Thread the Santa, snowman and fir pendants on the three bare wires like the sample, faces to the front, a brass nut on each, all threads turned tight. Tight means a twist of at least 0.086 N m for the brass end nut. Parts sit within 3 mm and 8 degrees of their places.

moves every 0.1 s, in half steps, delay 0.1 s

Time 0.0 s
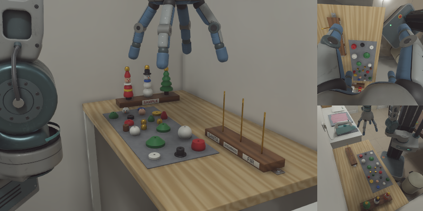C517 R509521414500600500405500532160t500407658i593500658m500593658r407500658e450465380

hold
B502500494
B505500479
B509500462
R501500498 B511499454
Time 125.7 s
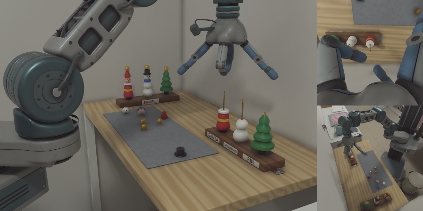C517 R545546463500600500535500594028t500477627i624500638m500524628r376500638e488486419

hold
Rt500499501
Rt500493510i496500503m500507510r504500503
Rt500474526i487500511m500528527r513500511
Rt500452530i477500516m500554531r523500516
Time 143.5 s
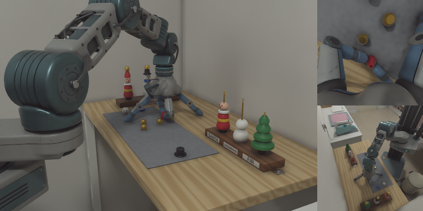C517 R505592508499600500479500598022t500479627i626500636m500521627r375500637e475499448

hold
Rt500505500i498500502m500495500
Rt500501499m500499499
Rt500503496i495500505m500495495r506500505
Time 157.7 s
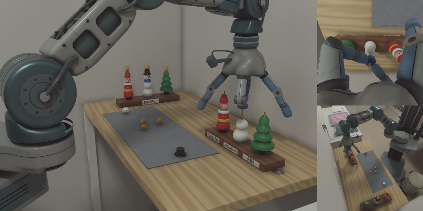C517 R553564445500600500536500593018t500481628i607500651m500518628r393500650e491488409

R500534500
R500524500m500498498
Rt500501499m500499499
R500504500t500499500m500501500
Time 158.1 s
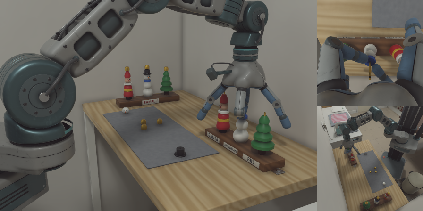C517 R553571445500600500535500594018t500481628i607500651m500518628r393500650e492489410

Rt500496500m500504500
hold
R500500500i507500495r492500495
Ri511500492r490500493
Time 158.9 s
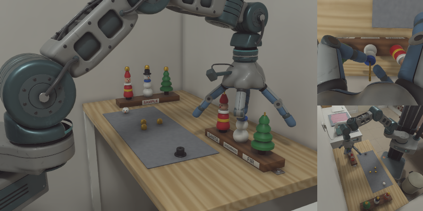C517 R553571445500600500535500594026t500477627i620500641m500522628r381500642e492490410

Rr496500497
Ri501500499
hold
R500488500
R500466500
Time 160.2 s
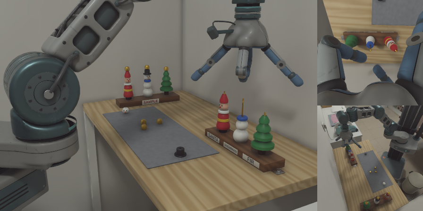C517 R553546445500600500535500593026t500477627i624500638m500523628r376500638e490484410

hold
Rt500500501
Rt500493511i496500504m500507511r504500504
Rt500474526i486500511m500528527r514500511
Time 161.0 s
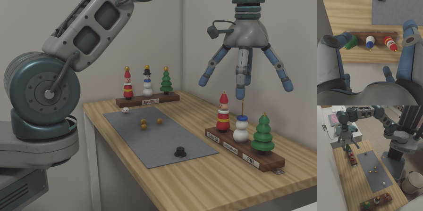C517 R553546445500600500535500594137t500422660i600500655m500578660r400500655e490484411

Rt500491498
hold
R499498502t500505499i493500500m500495499r507500500
R486490512500498500500t500512499i488500500m500489499r512500500
R471484526500496500500i488500500m500489500r512500500e486498501
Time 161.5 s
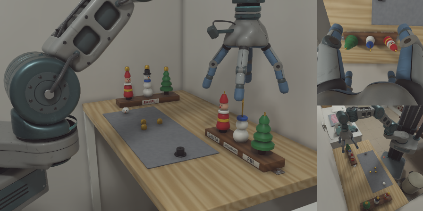C517 R553546445500600500535500594160t500408658i592500658m500592658r408500658e490484411

R449490545500490500500t500511500i489500500m500489500r511500500e475492506
R434504559500484502500t500512500i489500500m500488500r511500500e468484512
R421514573500476502500t500513500i489500500m500489500r511500500e463482517
R418520576500472500500t500512500i489500500m500489500r511500500e462486520
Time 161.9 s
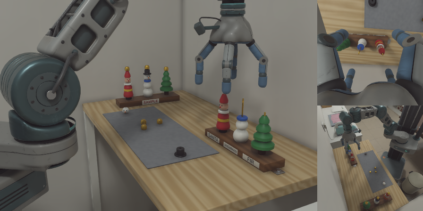C517 R544545454500600500529500596135t500423658i578500658m500578658r422500658e485482412

R417522574500470500500t500512500i489500500m500489500r511500500e464490523
R417526574500468500500t500512500i489500500m500489500r511500500e467494527
R416528576500464500500t500512500i489500500m500489500r511500500
R418528576500464502500t500512500i489500500m500488500r511500500
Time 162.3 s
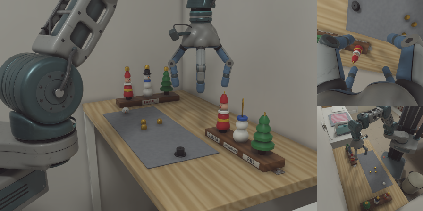C517 R527549470500600500507500600106t500439657i565500658m500564658r435500658e477480418

R418528576500464502500t500512500i489500500m500488500r511500500
R418532576500464500500t500512500i488500500m500488500r512500500
R417532574502462500500t500512500i488500500m500488500r512500500
R419534573502462500500t500512500i487500500m500488500r512500500
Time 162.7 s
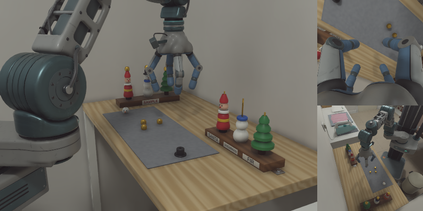C517 R512555484500600499484501599081t500452658i554500658m500553658r446500658e471480426

R421536573500464502500t500512500i487500500m500487500r513500500e479522548
R418538576500466502500t500512500i487500500m500487500r513500500
R419538573500468500500t500505500i487500500m500487500r513500500
R421540571500468500500t500505500i492500500m500492500r512500500
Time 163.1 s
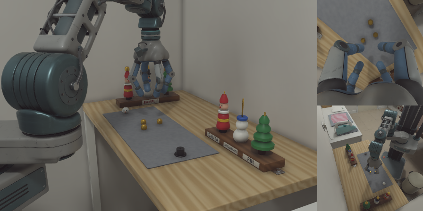C517 R495562500500600500458500591052t500467658i539500658m500538658r461500658e466484437

R426542568500472500500i493500500m500494500r506500500
R433542562502476500500i496500499m500497499r503500499
R443538553502482500500t500505498i492500497m500492497r506500497
R455534542502486500500t500501500i498500500m500498500r502500500
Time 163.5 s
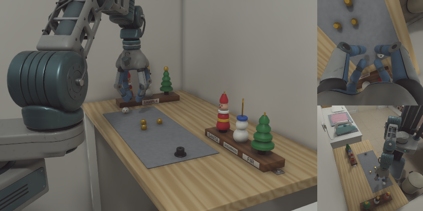C517 R477572517500600499438501578035t500474658i527500658m500527658r473500658e460489449

R471530526500492500500
R485524514t500498501i502500501
R493514506e499514504
hold
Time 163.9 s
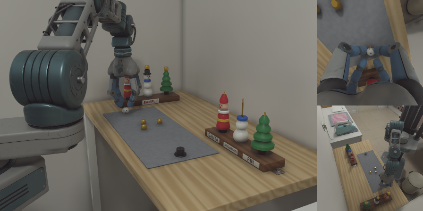C517 R470579523500600499433501574031t500475657i525500658m500525658r475500658e458492456

hold
hold
hold
R502514500
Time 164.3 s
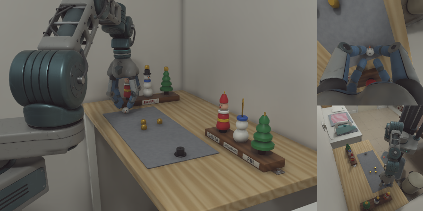C517 R470579524500600500433500574032t500475658i526500658m500526658r475500658e458493456

R502528500
R500532500
R500524500
R500512500
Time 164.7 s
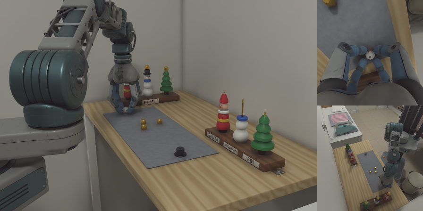C517 R470584524500600500433501574032t500475658i526500658m500526658r475500658e458495457

hold
Rt500505500i495500500m500494500r506500500
hold
Rt500505500i495500500m500494500r506500500
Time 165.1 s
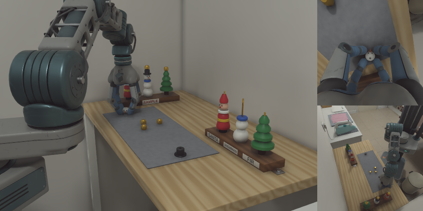C517 R470585524500600500433500574027t500477658i524500658m500523658r477500658e458496457

Rt500505500i495500500m500494500r506500500
R500502500t500501499i499500499m500498499r502500499
Rt500504498i494500497m500493497r506500497
R500500500t500505497i492500496m500491495r509500495
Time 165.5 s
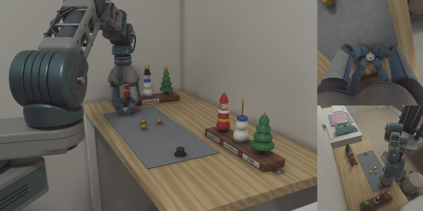C517 R470585524500600500433500574022t500480658i521500658m500520658r480500658e458495457

R500482498
R505460495r508500496
R523448478500504500500
R547448458500510500500r507500497
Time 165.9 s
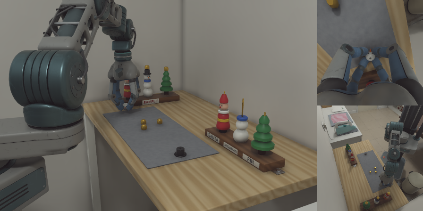C517 R471580523500600500433500574020t500480657i521500657m500519657r481500657e458494456

R564450443500516500500
R571454435500520500500
R574458432500524500500
R575462430500526500500e529482441
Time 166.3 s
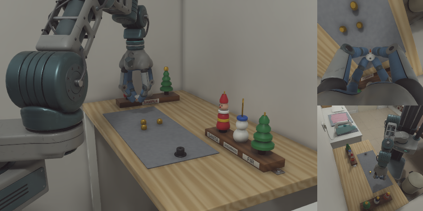C517 R484570511500600500443500582020t500480657i521500657m500519657r481500657e462487445

R577464430498526500500
R578466431498528500500
R578468431500530500500
R575468430500530500500
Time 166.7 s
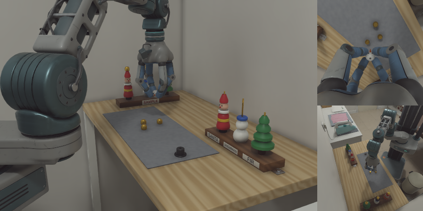C517 R500562496500600500460500592020t500480657i521500657m500519657r481500657e468483433

R577468428500532500500
R577470430498532500500
R577472430498530500500
R577474430500530500500e530504464
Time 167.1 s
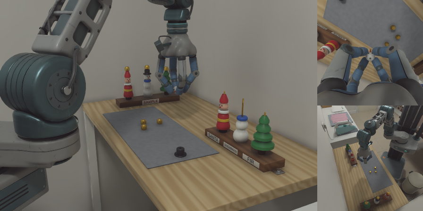C517 R516556480500600500482500598020t500480657i521500657m500519657r481500657e473480424

R579474429500530500500
R579476427500530500500
R577478430500528498500
R577480430500524498500
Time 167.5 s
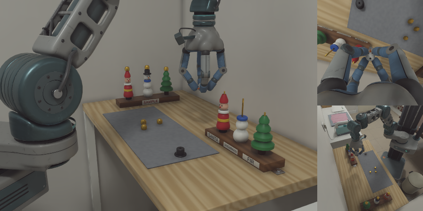C517 R532550465500600500504500600020t500480657i521500657m500519657r481500657e479480416

R576484434500522500500
R570490440498520500500
R557494449498514500500
R545500458500510498500
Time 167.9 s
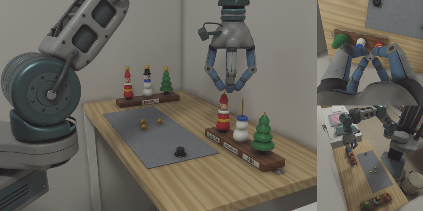C517 R547547451499600500519500598020t500480657i521500657m500519657r481500657e486483412

R532508470
R519512483
R507508494500502500500
hold
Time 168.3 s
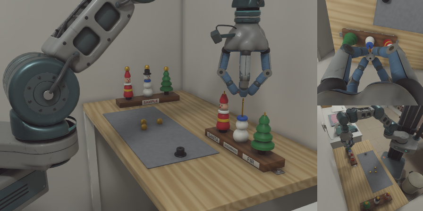C517 R553549445500600500523500597020t500480657i521500657m500519657r481500657e490485410

R500500500
hold
Ri492500496m501493497
R500502500
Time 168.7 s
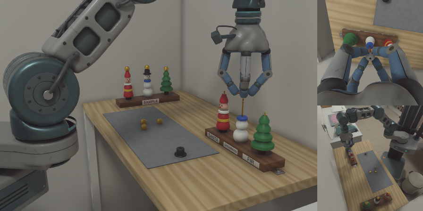C517 R553549445500600500523500597020t500480657i521500657m500519657r481500657e490485410

R500506500500498500500
R502510500
R502512500
R500516500
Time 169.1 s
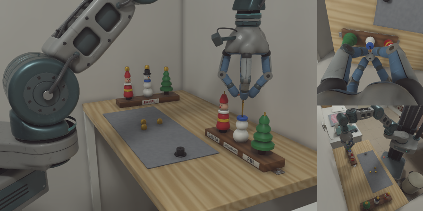C517 R554550445500600500523500597020t500480657i520500657m500519657r481500657e491485410

R498518500e501508494
R500520500
R500524500
R500532500
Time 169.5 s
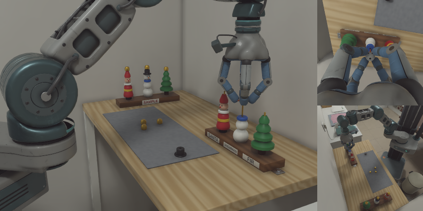C517 R554554445500600500523500597020t500480657i520500657m500519657r481500657e491487409

R500536500
R500532498
R500524500
R498516500t500502499i496500498m501496498r504500498
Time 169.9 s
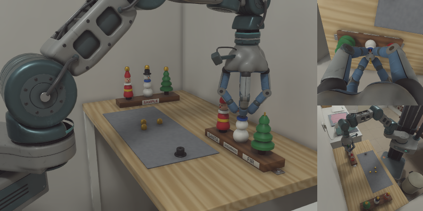C517 R554561445500600500523500597020t500480657i520500657m500519657r481500657e492488409

Rt500499500i499500500m500501500r500500499
Rt500498500i502500500m500502500r498500500
Rt500496500i504500500m500504500r496500500
Rt500496500i504500500m500504500r496500500
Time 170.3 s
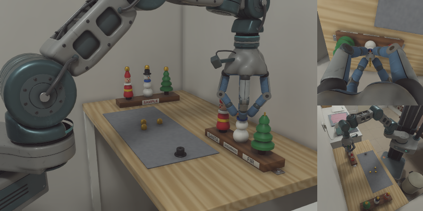C517 R553563445500600500523500597024t500479657i522500657m500521658r479500657e492488409

Rr496500500
Ri501500500m500502500r497500500
hold
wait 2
R500478500
